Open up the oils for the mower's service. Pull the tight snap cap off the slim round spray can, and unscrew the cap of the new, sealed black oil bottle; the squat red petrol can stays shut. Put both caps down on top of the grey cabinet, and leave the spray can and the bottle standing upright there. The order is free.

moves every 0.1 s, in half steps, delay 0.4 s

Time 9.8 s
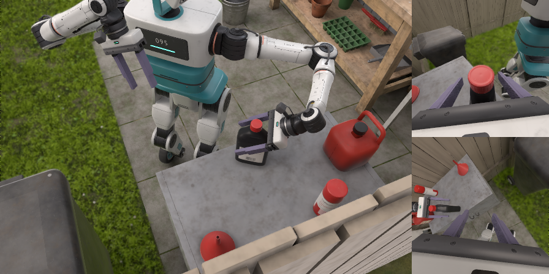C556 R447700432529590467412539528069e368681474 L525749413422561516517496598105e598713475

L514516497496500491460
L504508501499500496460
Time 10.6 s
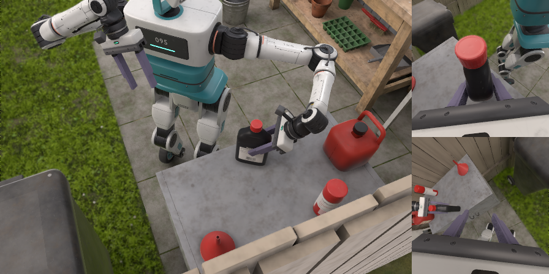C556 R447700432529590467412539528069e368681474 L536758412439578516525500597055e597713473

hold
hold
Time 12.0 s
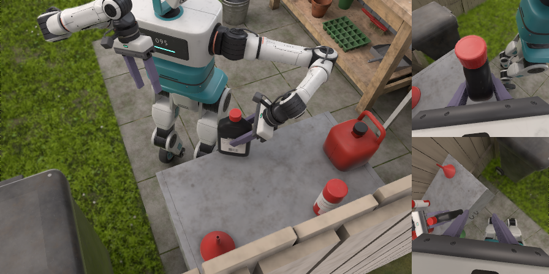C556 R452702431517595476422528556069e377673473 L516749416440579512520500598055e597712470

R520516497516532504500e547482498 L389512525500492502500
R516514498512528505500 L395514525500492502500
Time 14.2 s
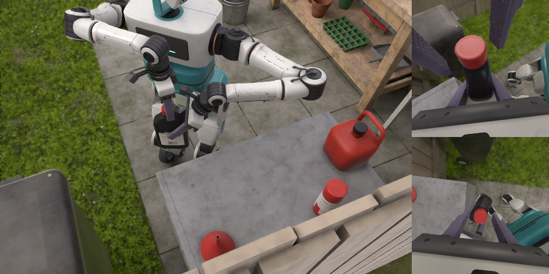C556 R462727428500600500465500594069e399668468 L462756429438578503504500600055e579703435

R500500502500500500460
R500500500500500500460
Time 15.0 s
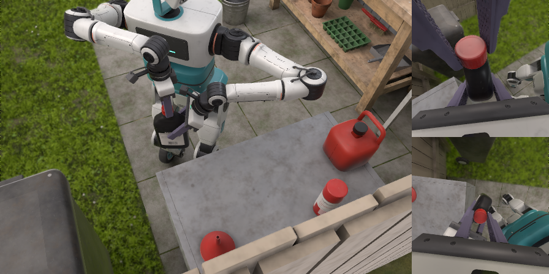C556 R462727428500600500465500594038e399668468 L462756429438578503504499600055e579703435

hold
hold
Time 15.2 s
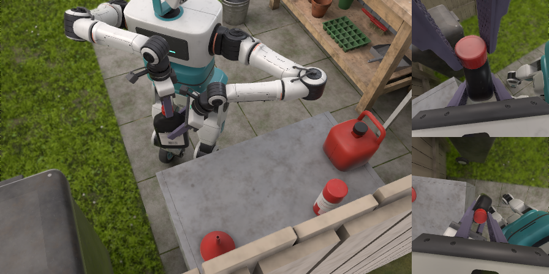C556 R462727429500600500465500594038e399668468 L462756429438578503504499600055e579703435

R500498500500476500500
R500498500500450500500
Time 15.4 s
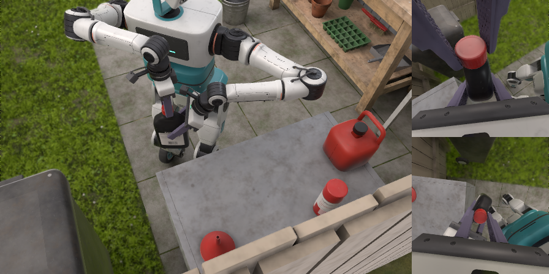C556 R463727429500600500465500594038e399668468 L462756429438578503504500600055e579703435

R500500502500420500500 L500496502500506502500
R500500502500398500500
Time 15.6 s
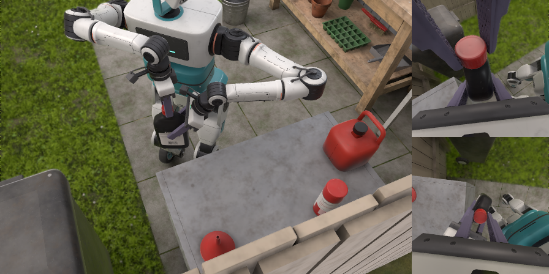C556 R462727429500600500465500594038e399668468 L462756429438578503504500600055e579703435

R499500502500390500500
R499500502500392500500
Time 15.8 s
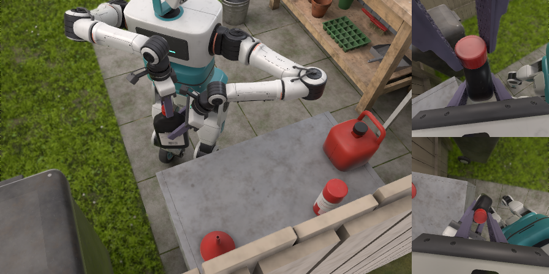C556 R462726428500600500456500590038e399668468 L462756428438578501502500600055e579703435

R498500500500394500500
R498498500500392502500e501506496
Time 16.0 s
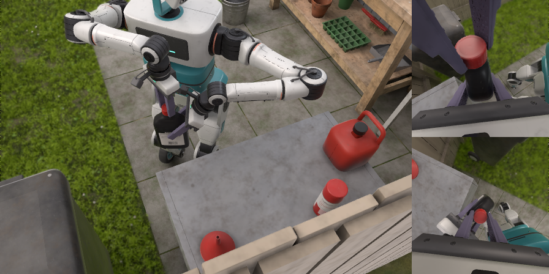C556 R463726428500600500430500571038e399670467 L462756428437578502503500600055e579703435

R500500500500392502500e502496501
R499500502500394502500
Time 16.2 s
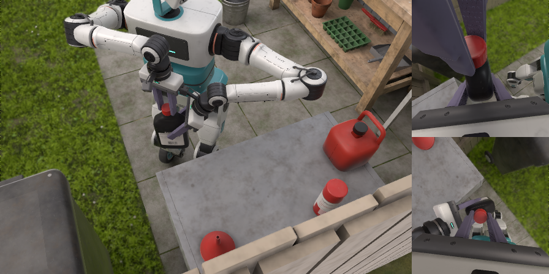C556 R463726428500600500404500527038e398673465 L462756429437578503505500600055e579703435

R499500502500394502500e502498501
R498498500500394502500
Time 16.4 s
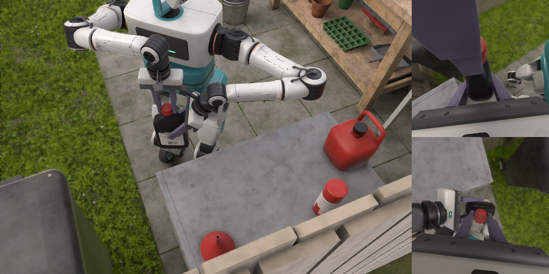C556 R463726428501600500400501497038e398675465 L462756429437578503505500600055e579703435

R498498500500394502500e504500499
R498500500500392502500e503492503
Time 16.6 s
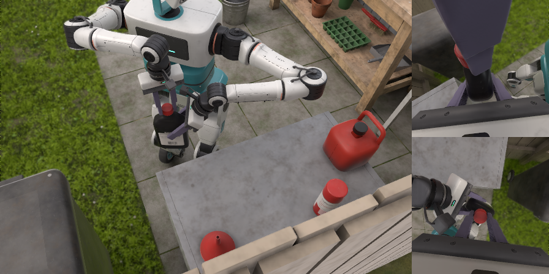C556 R463726428501600500409500458038e398674465 L462756429437578503505500600055e579703435

R498500500499392502500
R498500500499394502500e502498501
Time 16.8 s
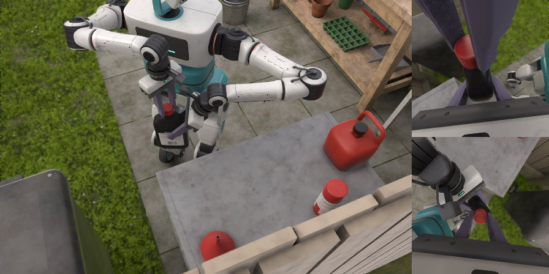C556 R463726428501600500433500426038e398675465 L462756428437578503505500600055e579703435

R498500500499394502500e503492503 L502496501500500500500
R498498500499394502500
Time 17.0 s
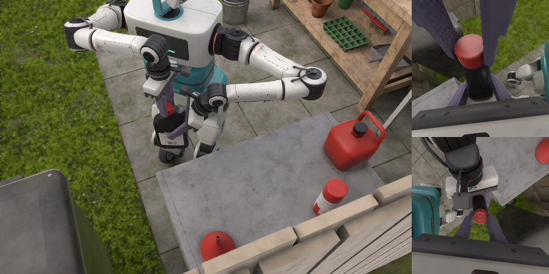C556 R463726428501600500468500405038e398675464 L462756428437578503505500600055e579703435

R498498500499392502500e504496501
R498500500499392502500
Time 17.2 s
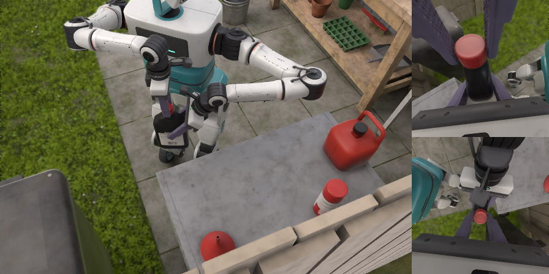C556 R463726429501600500508500400038e398675464 L462756428437578503505500600055e579703435

R498498500499394502500e502500500
R498500500499394502500e503492503
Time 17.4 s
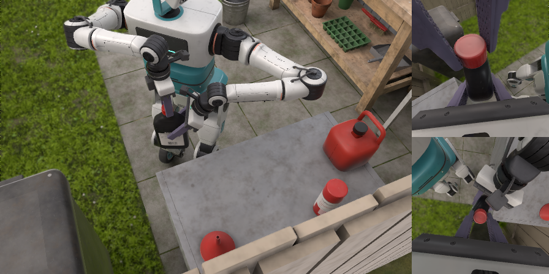C556 R463726429501600500546500411038e398674465 L462756428437578503505500600055e579703435

R498500500499392502500
R498498500499392502500
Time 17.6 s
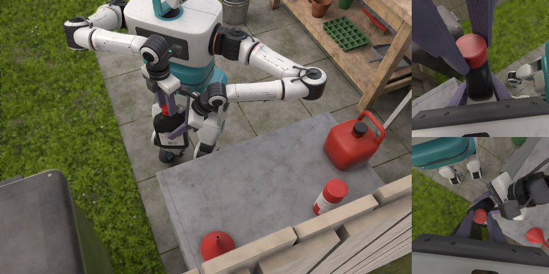C556 R463726429501600501584499445038e398675464 L462756428437578503505500600055e579703435

R500498498498394500500
R500498500498402500500
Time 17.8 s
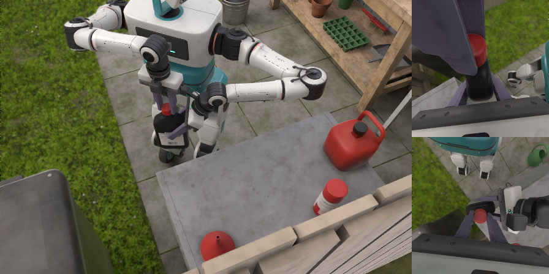C556 R463726429501600501596499472038e398675464 L462756428438578503505500600055e579703435

R500490500498438500500
R500480502e505486505
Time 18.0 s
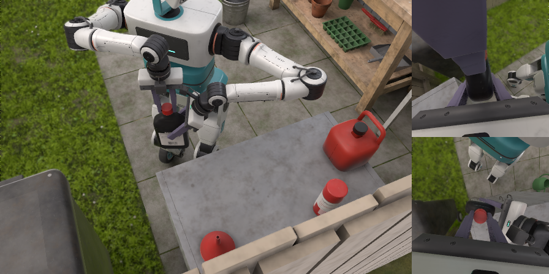C556 R463726429501600501599499513038e398675464 L462756428438578503505500600055e579703435

R500466502500496500500e510466514
R500460502e511460518
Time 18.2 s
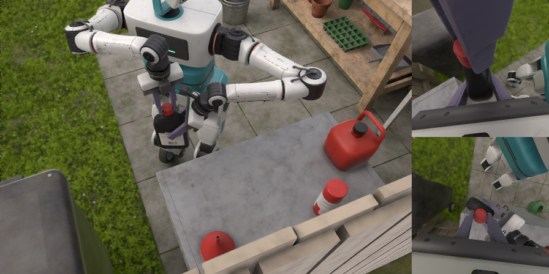C556 R462726428501600501587499550038e398677463 L462756428438578503505500600055e579703435

R500472502e507474511
hold
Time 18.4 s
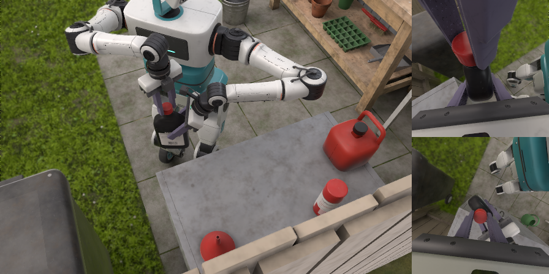C556 R462724428500600500577500564038e399678463 L462756428438578503505500600055e579703435

R500500500
L500496502500498502500
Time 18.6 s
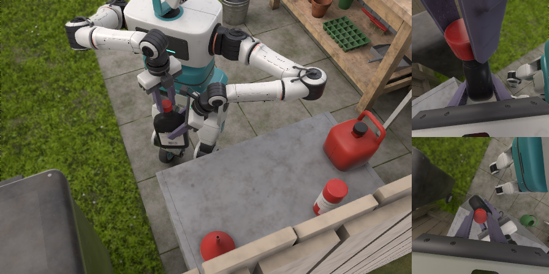C556 R462720428500600500576500565038e400674464 L462756429438578503505500600055e579703435

hold
hold
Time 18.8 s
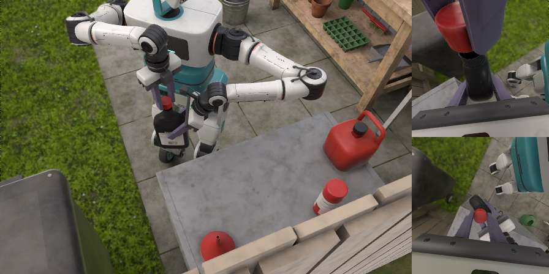C556 R462718429500600500576500565038e400671466 L462756429437578503505500600055e579703435

L529492493500502500500
R500500498 L561486486
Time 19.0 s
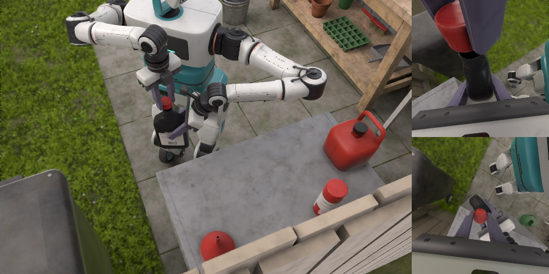C556 R462718428500600500576500565038e400671466 L462756429437578503504500600055e579703435

R498502484494500500500 L588480481499502502500
R492510469487500497500 L606480477
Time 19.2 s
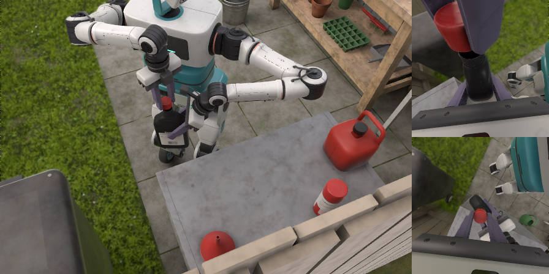C556 R462718429500600500576500565038e400671466 L462756429437578503504500600055e579703435

R487538456484498494500 L615480474500502500500
R484568444482498492500 L619480473e538526598
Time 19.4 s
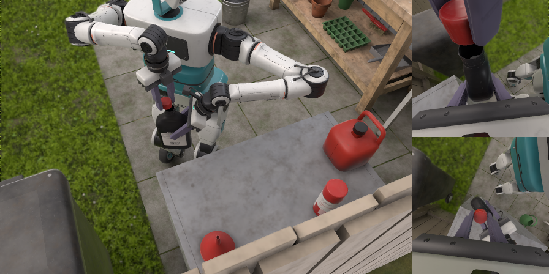C556 R462718428500600500576500565038e400671466 L466756428438578503505499600055e581703437

R485586440480500493500 L621482473500496500500e528528592
R488590439480500493500 L624484474500492500500e521530588
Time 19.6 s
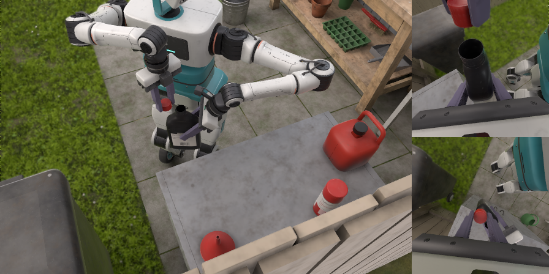C556 R462718426501600497576502565038e400671466 L477754425437578503506500600055e588705446

R496590437484498494500 L626488476500488500500e512530579
R503590433488498495500 L624492476500480502500
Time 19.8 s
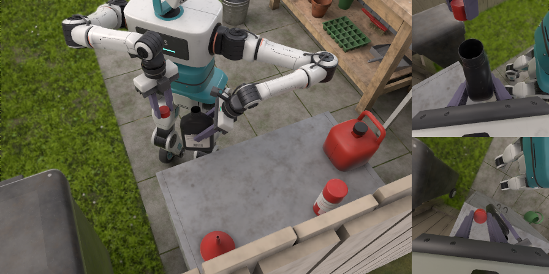C556 R460724421503600491576504565038e397673465 L490752423437578504506500600055e593708458

R512590433491498498500 L626504478500462500500
R518588435494498500500 L627510480500446500500
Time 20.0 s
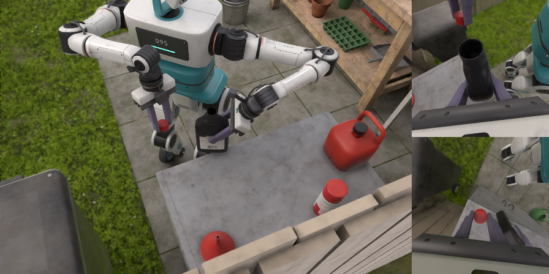C556 R459734414506598483576507565038e392678464 L503751420437578503504500600055e597711468

R519586446 L629506479500442500500e490518591
R517586454 L630498475500444500500e487518571
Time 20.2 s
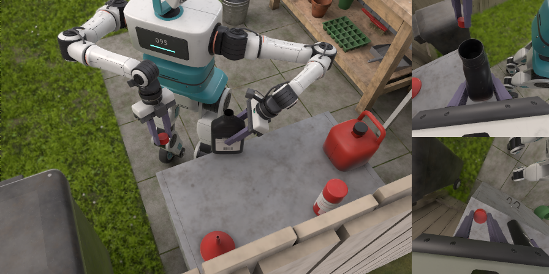C556 R459744407508597478575508565038e390684462 L517750417437578499499500600055e598714477

R510580468500498500500 L629490473500448500500e489510552
R506568484 L628486475500450502500e491502537
